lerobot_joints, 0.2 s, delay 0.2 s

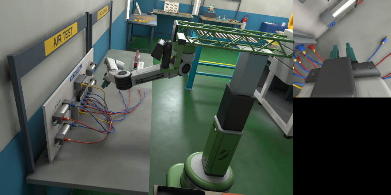R joints -31 78 95 103 -54 -67 -50, 836 -213 151, 45 -22 -87, -46 -89 -1, 27. Torso joints 523. Base. Camera 545 1331 953, -2 -87 -49, -99 -4 12
{"j1.pos": -31.2, "j2.pos": 77.9, "j3.pos": 95.3, "j4.pos": 102.7, "j5.pos": -54.2, "j6.pos": -67.4, "j7.pos": -50.0, "grip.pos": 28, "t1.pos": 523.0, "forward.pos": 0.0, "left.pos": 0.0, "turn_left.pos": 0.0}

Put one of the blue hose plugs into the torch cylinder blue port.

{"j1.pos": -22.1, "j2.pos": 75.0, "j3.pos": 98.0, "j4.pos": 100.6, "j5.pos": -53.8, "j6.pos": -61.9, "j7.pos": -42.3, "grip.pos": 28, "t1.pos": 522.3, "forward.pos": 0.2, "left.pos": 0.0, "turn_left.pos": 0.0}
